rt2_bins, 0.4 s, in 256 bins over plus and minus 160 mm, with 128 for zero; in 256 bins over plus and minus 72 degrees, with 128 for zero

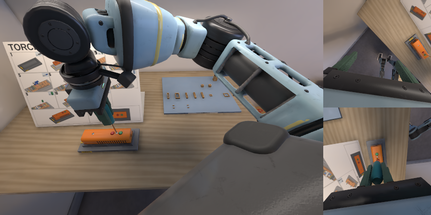R 473 -36 144, 1 0 -100, -89 46 -1, 25. L 469 289 265, 0 0 -100, 0 -100 0, 110. Base. Head -34 48. Camera 219 -44 410, 55 -38 -74, -56 -83 0

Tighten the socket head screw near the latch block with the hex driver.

0 127 129 124 128 128 128 254 128 128 128 128 128 128 0 128 128 128 128 128
